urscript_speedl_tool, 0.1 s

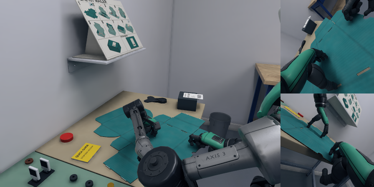R 238 531 685, -41 83 38, -62 -56 55, 29, tips 16 16 107, 16 77 108, 7 44 74, -10 40 66, -22 39 60. L 33 504 738, -13 98 14, -67 2 -74, 84, tips 15 3 124, 21 -96 126, 4 -96 126, -12 -97 122, -28 -98 106. Base. Camera 521, 0 37 93, 100 -1 0

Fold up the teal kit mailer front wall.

speedl(in_tool([0.002, 0.107, 0.052, 0.05, 0.00, 0.00]), a=5) # right
rq_move(176) # right
set_thumb([0.000, 0.000, 0.000]) # right
set_index([0.000, 0.000, 0.000]) # right
set_middle([0.000, 0.000, 0.000]) # right
set_ring([0.000, 0.000, 0.000]) # right
set_little([0.000, 0.000, 0.000]) # right
speedl(in_tool([0.000, 0.000, 0.000, 0.00, 0.00, 0.00]), a=5) # left
rq_move(32) # left
set_thumb([0.000, 0.000, 0.000]) # left
set_index([0.000, 0.000, 0.000]) # left
set_middle([0.000, 0.000, 0.000]) # left
set_ring([0.000, 0.000, 0.000]) # left
set_little([0.000, 0.000, 0.000]) # left
set_base([0.000, 0.000, 0.00])
